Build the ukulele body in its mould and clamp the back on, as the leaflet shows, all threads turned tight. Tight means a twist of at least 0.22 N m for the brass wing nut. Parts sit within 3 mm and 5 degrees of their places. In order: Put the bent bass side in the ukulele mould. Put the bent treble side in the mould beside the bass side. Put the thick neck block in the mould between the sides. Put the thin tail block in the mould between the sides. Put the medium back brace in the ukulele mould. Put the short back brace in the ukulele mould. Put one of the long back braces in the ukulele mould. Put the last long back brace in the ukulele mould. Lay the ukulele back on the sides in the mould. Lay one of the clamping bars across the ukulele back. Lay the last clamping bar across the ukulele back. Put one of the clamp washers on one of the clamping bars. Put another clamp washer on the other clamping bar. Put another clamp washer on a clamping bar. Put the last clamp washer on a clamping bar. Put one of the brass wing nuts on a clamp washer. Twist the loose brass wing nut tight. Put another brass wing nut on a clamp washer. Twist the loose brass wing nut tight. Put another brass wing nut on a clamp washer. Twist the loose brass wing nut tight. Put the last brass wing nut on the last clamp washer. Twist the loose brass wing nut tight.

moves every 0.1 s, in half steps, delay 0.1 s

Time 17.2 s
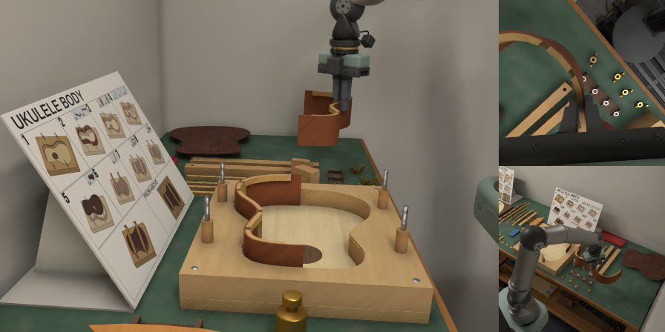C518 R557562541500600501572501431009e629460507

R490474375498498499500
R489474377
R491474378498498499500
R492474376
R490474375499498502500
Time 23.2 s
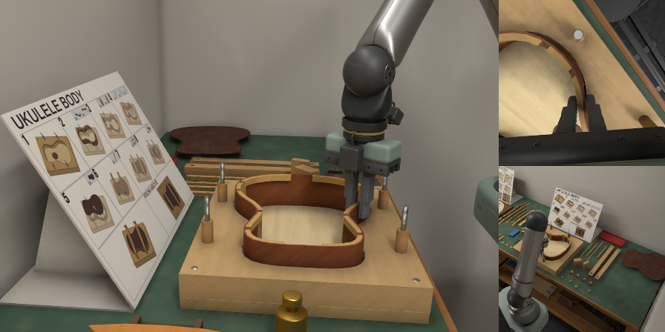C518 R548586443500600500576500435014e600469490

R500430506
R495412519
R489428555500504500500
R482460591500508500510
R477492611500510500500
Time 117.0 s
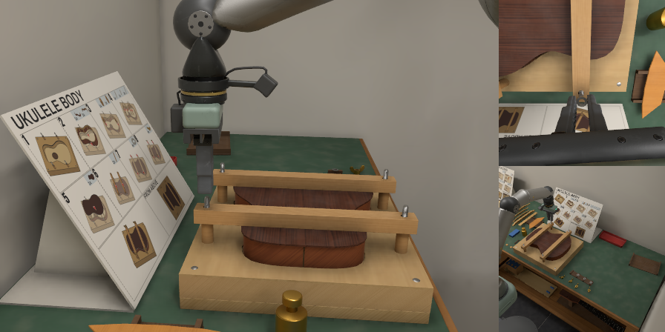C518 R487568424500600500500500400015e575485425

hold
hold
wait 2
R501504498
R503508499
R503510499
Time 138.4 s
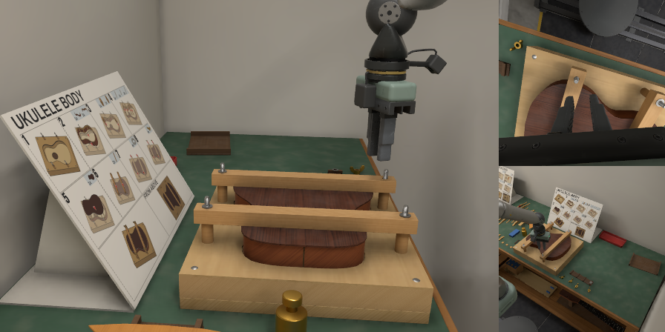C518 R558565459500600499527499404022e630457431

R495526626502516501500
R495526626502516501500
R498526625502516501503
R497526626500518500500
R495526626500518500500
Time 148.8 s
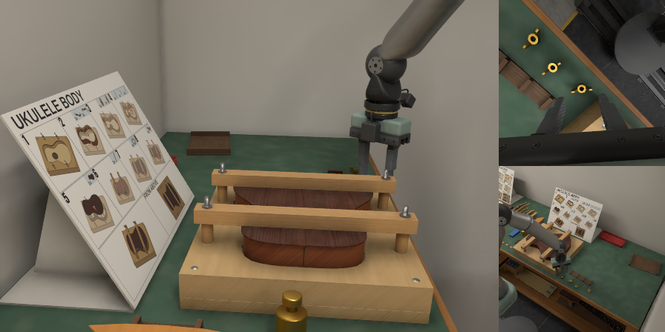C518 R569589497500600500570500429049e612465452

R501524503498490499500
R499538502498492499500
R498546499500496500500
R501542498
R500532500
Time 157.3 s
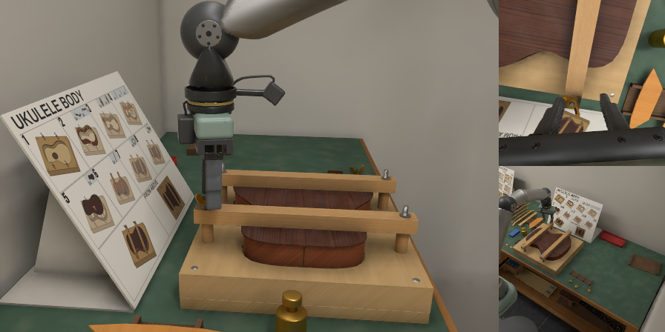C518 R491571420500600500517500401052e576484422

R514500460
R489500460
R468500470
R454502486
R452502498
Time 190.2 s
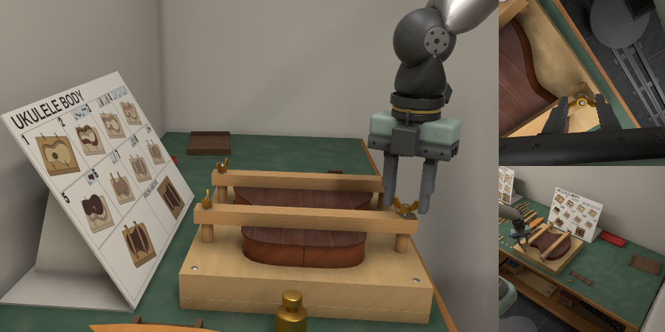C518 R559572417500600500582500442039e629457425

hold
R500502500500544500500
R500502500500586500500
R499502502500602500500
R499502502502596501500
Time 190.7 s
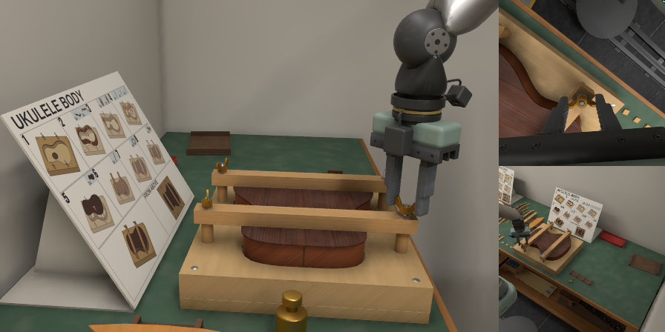C518 R559572417500600500552500414039e629457425

R499502502502560501500
R499502502500522500513
hold
hold
hold
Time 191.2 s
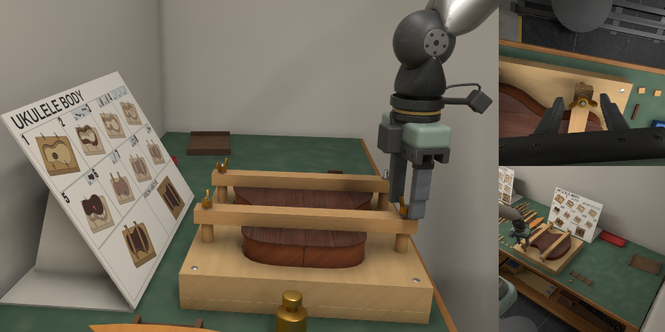C518 R559573418500600500517500401052e629457425

R498498499
R492496497
R484492496
R481492495
R481492500502500501500
R481496519
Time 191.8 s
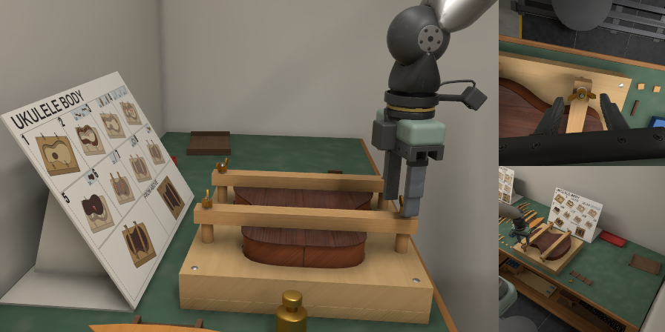C518 R556571417500600500517500402052e627457425

R479498539
R486500546
R496500541
R516500533
R534500523
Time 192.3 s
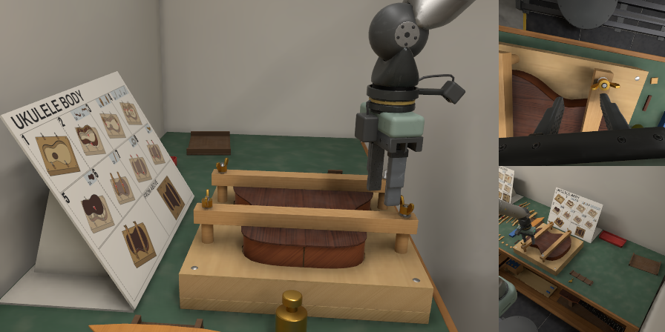C518 R552571426500600500517500401052e625457426

R545500510
R547500498
R536500477
R514500460
R488502462
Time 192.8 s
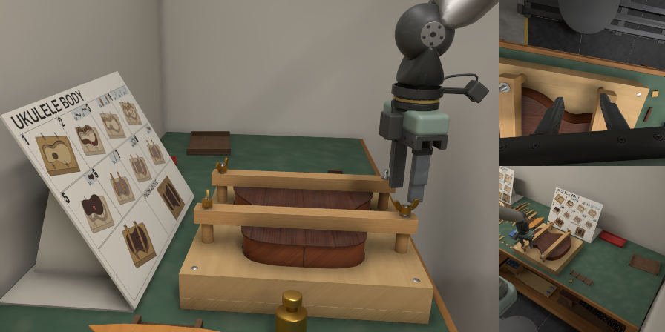C518 R562570427499600501517501401051e634456426

R468500471
R454502486
R451500501
R464500523
R488500540
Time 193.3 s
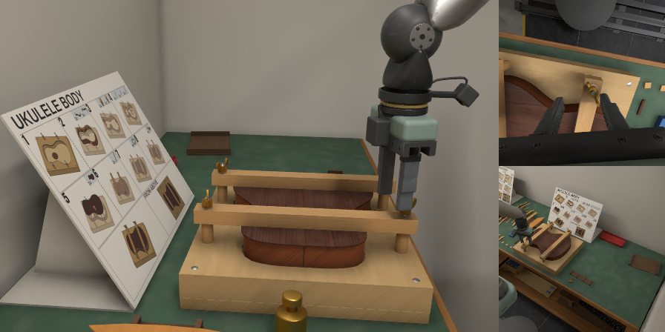C518 R554571421500600501518501402052e626457426

R512500538
R533500527
R547500513
R549500499
R534500476
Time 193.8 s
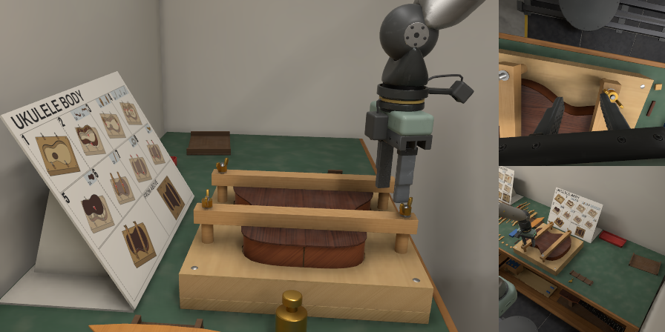C518 R558571429500600500517500401052e630456427

R512500460
R488502462
R468502471
R454502486
R451500501
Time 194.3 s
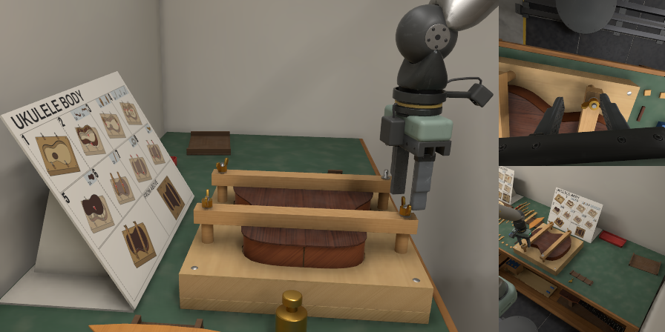C518 R560571421500600501517501402052e630456426

R466500524
R488500540
R512500538
R532500529
R546500514
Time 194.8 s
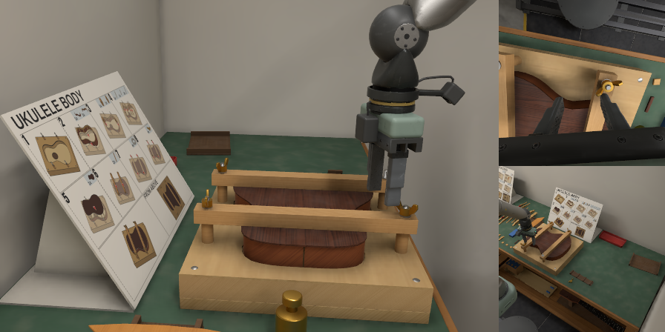C518 R553571427500600500517500402052e625457427

R549500501
R536500477
R515500459
R490502462
R468502471
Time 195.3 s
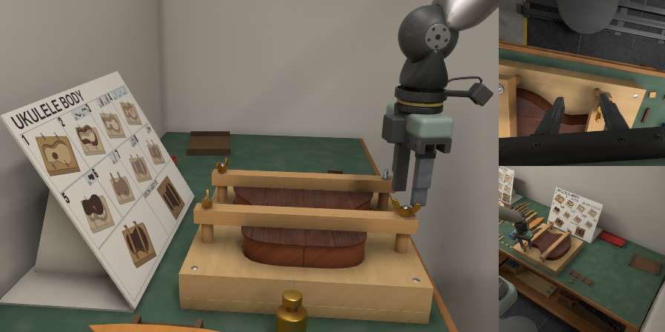C518 R562571425500600501517501401051e633456426

R455502484
R456500493
R483500494
R511502487500500500484
R523500483
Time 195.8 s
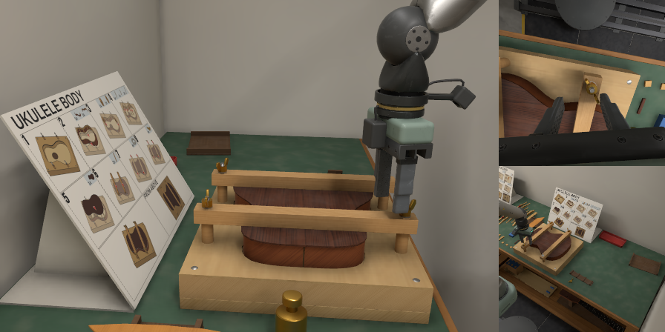C518 R555572420500600501517501402052e626457426

R524502487500500500484
R515502493
hold
hold
hold
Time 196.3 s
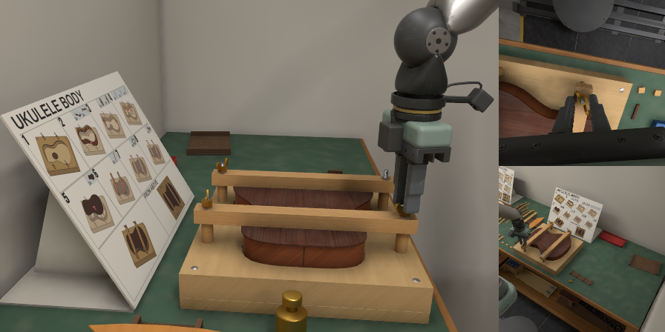C518 R559572417500600501517501402021e629457425

R501500498500542500500
R500500500500582500500
R500500500500596500500
R500500500500596500500
R500500500500596500500
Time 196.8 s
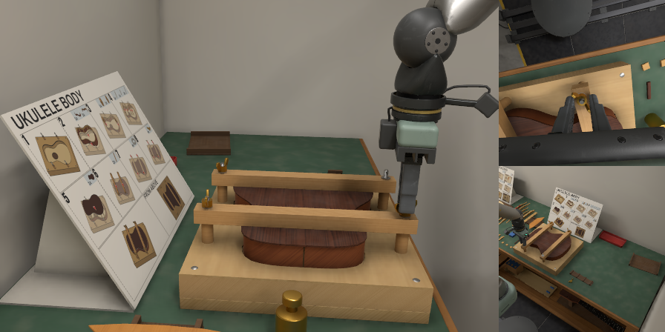C518 R559572417501600501469501405021e629457425

R500500500499592502500
R500500500499570502500
R500500500500546500500
R500500500500534500500
R500500500500532500500
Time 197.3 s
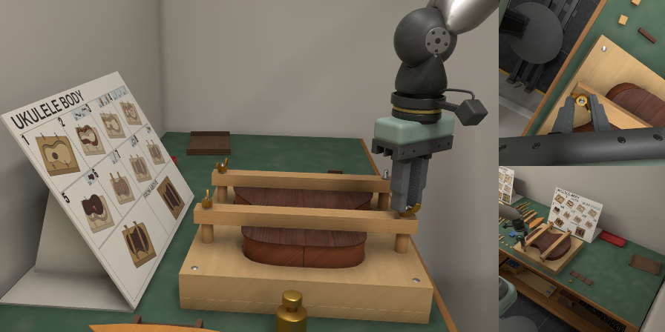C518 R559572417500600500414500449021e629457425

R500500500500532500500
R500500500500532500500
R500500500500532500500
R500500500500532500500
R500500500500532500500
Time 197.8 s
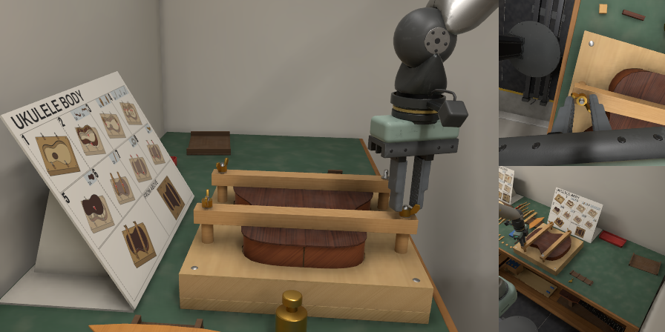C518 R559572417500600500403500477022e629457425

R500500500500532500500
R500500500500532500500
R500500500500538500500
R500500500500560500500
R500500500500584500500
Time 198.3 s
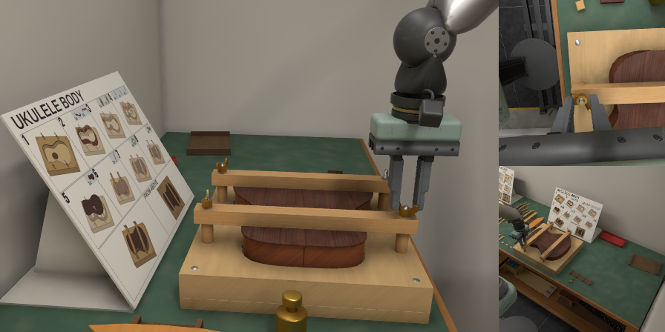C518 R559572417500600500400500509023e629457425

R498500499500596500500
R498500499500596500506
R500500500500468500500
hold
R500500500500466500510
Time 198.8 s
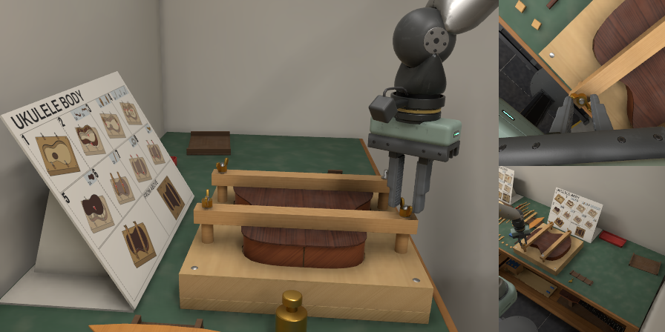C518 R559572417500600500416501554021e629457425

hold
R500500500500500500490
hold
hold
R500500500500518500500
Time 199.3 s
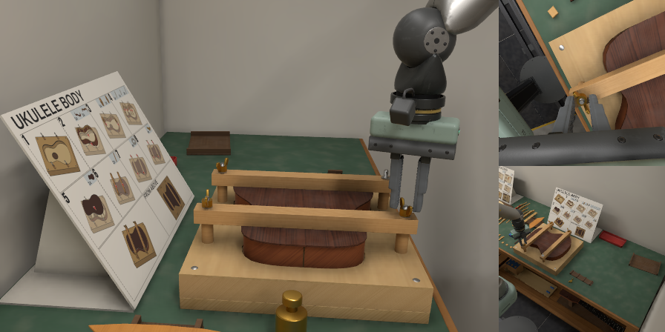C518 R559572417500600500409500541021e629457425

R500500500500536500500
R500500500500542500500
R500500500500542500500
R500500500500542500500
R500500500500542500500
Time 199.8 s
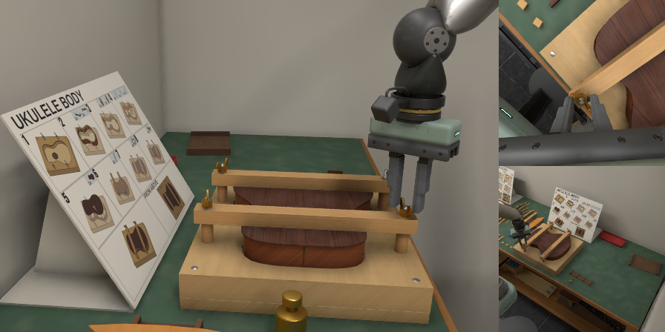C518 R559572417500600500424501565025e629457425

R500500500500488500500
hold
hold
R500500500500502500500
hold
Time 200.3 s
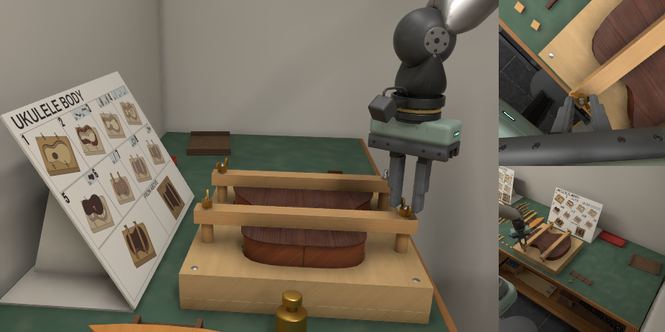C518 R559572417500600500425500566022e629457425

R500500500500500500512
hold
hold
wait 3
R500480500
R501456504
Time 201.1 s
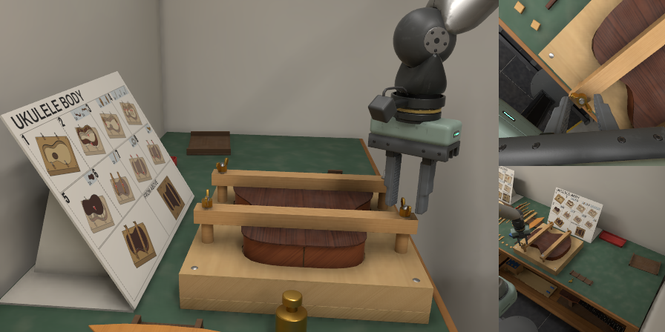C518 R559572417500600500425500566034e629457425

R503432522500498500500
R503424546500494500500
R507458581500490500500
R511502610500488500503
R511526623501486498500
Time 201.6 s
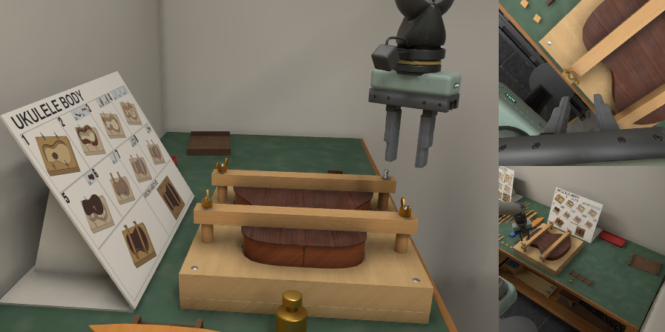C518 R560557428500600500422500563034e639456426

R513530624501484498500
R511532623500484500500
R511530623502486501504
R513530624502486501500
R511530623502484501500
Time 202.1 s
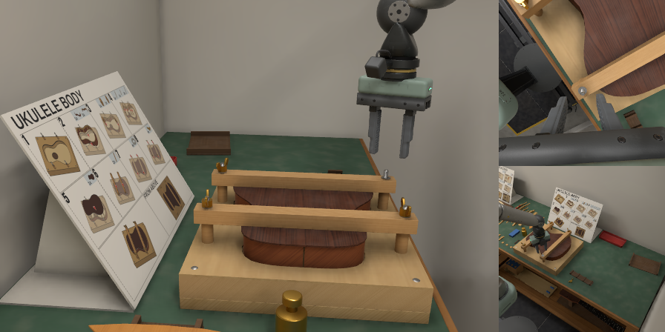C518 R563565461500600499414501551041e632456430

R511530623502484501500
R511530623502484501504
R513530624500486500500
R512534621500486500500
R510548603502488501500
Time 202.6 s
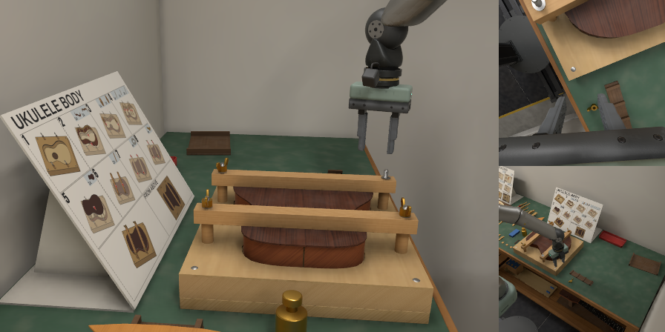C518 R567573495500600499408500538045e616461442

R508562579502490501503
R503560544502494501500
R501550515
R500528500
R499510497
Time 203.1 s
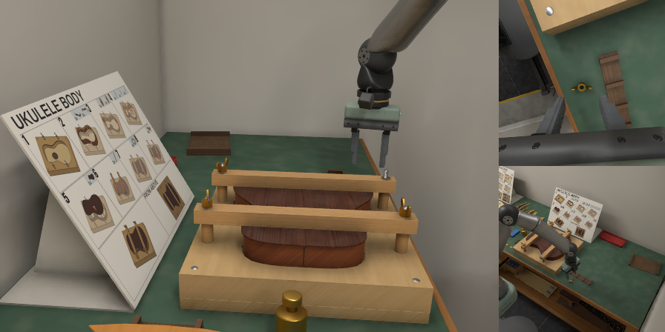C518 R569587513500600500405500531048e604469456

hold
hold
hold
R500510500
R500524500
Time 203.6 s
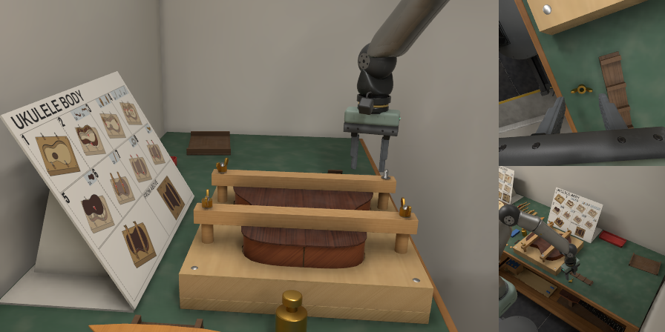C518 R568589513500600500405500531048e604469456

R500540500500502500500
R500546500
R500542500500502500500
R500530500
R500516500
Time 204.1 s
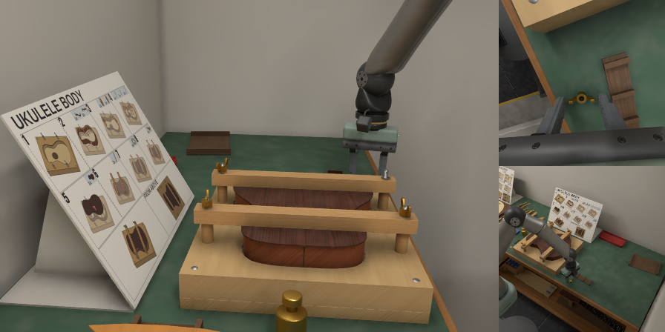C518 R568599513500600500406500533048e599473460

R500504500500500500460
R500500500500500500460
R500500500500500500461
hold
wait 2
R500480500
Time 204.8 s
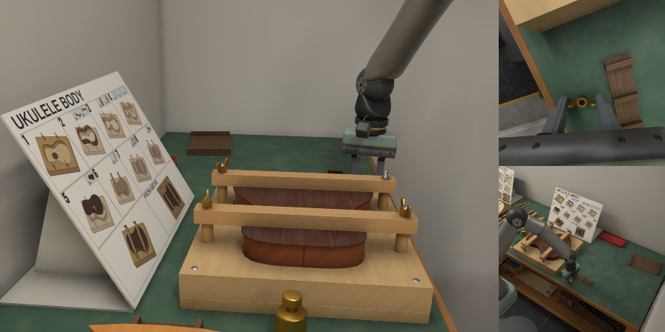C518 R568601513500600500406500533039e598474461

R501456498500498500500
R500428489500488500500
R497412478500472500500
R495424460500452500500
R496448447501436498500
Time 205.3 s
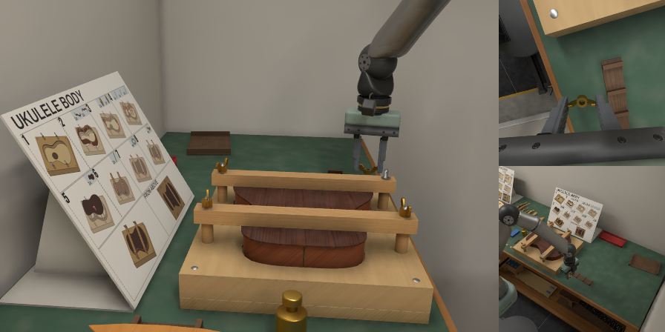C518 R568586511500600500403500523039e606468454

R493466442499428497500
R493472442498426499500
R493476442500428500500
R494478440500428500500
R494478440498428499500
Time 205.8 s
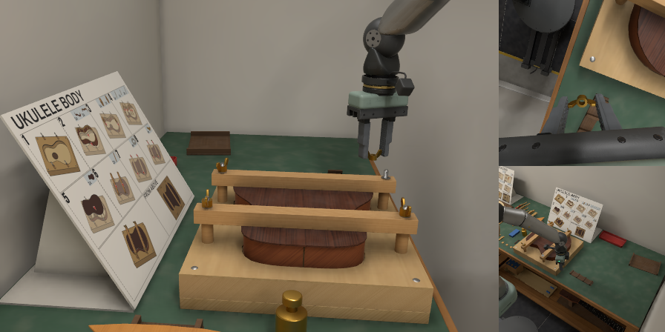C518 R566576495500600501409500458039e617461445

R495476443498428499500
R494476440500428500500
R494478440500428500500
R493476442500428500500
R493476442498428499500
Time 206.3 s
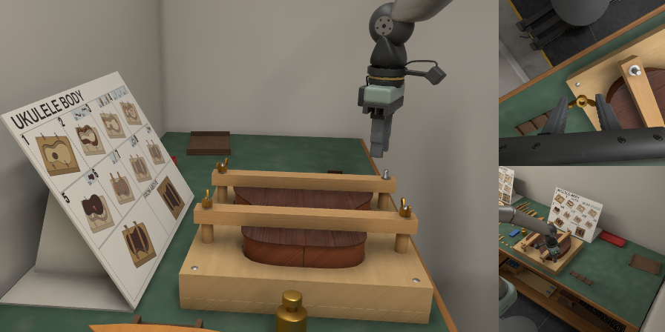C518 R565570479500600501457501410039e625458437

R494476440498428499500
R493478442500430500500
R495484443500432500500
R495492449498438499500
R497512467498458499500
